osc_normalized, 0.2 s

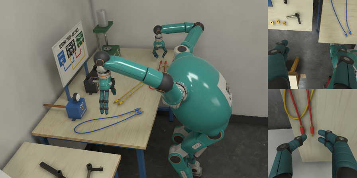R 300 -498 894, -1 -9 -100, 100 -1 -1, 30, tips 0 -24 145, 12 23 147, -12 23 147. L 346 516 1185, 0 0 -100, 0 -100 0, 126, tips 0 75 145, 12 -74 147, -12 -74 147. Base. Camera -124 1518 1989, 26 -78 -56, -96 -26 -10

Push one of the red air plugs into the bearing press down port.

[0.001, 0.001, -0.066, 0.000, 0.000, 0.000, 0.52, 0.000, 0.000, 0.000, 0.000, 0.000, 0.000, 0.000, 0.000, 0.000, 0.000, 0.000, 0.000, 0.000, 0.000, 0.000, -1.00, 0.000, 0.000, 0.000, 0.000, 0.000, 0.000, 0.000, 0.000, 0.000, 0.000, 0.000, 0.000]
